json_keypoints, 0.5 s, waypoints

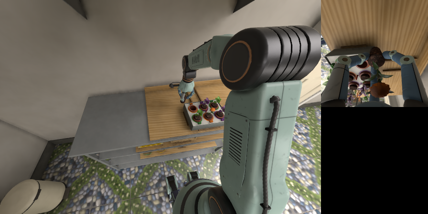R 506 -36 139, 2 -4 -100, 82 -57 3, 33, tips 0 -21 146, 25 16 146, -21 11 146. Base. Camera 48 198 668, 60 -10 -79, -16 -99 0
{"arm": {"points": [503.8, -31.1, 258.5, 483.7, -20.5, 137.7, 527.7, -50.8, 139.6], "thumb": [0.0, -21.5, 146.0], "index": [24.7, 15.6, 146.2], "middle": [-20.7, 11.1, 145.7]}, "base": [0.0, 0.0, 0.000]}

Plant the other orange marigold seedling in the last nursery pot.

{"arm": {"points": [466.1, -73.7, 266.3, 455.1, -63.8, 145.7, 477.8, -95.3, 147.3], "thumb": [0.0, -12.3, 142.3], "index": [10.2, 7.4, 140.2], "middle": [-7.1, 7.9, 140.7]}, "base": [0.0, -0.1, 0.000]}
